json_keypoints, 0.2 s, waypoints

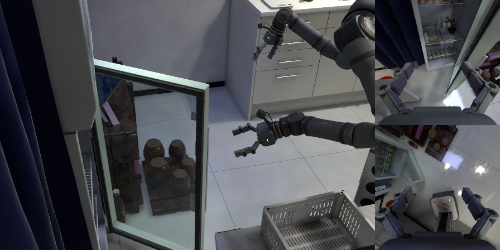R 521 -221 1015, 30 15 -94, -28 -93 -24, 106. L 360 383 980, 79 46 -40, 51 -86 4, 106. Camera -108 1435 1874, 43 -69 -58, -85 -53 0
{"right": {"points": [484.6, -239.1, 1128.0, 538.8, -162.6, 1030.1, 503.7, -279.8, 1000.1]}, "left": {"points": [264.9, 328.4, 1028.3, 392.4, 329.1, 982.5, 328.0, 437.3, 978.0]}}

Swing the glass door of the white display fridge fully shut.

{"left": {"points": [281.1, 311.6, 1047.6, 396.4, 326.0, 995.6, 352.5, 399.0, 988.7]}}
